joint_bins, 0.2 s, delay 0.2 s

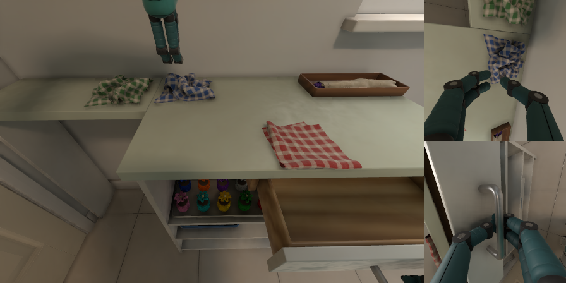R joints 42 71 -124 129 -43 -78 -48, 216 -330 711, 71 -1 -70, -70 0 -71, 0, tips 0 1 141, 12 3 144, -12 2 144. L joints 116 38 -118 87 -88 46 74, 584 83 944, 40 0 -92, 92 0 40, 16, tips 0 17 145, 12 -16 146, -12 -16 146. Torso joints 486. Base. Head 0 44. Camera 191 0 1046, 72 0 -69, 0 -100 0

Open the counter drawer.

124 131 132 130 127 129 125 0 128 128 128 128 128 128 128 128 128 130 129 128 129 128 128 129 33 128 128 128 128 128 128 128 128 128 127 128 128 128 128 128
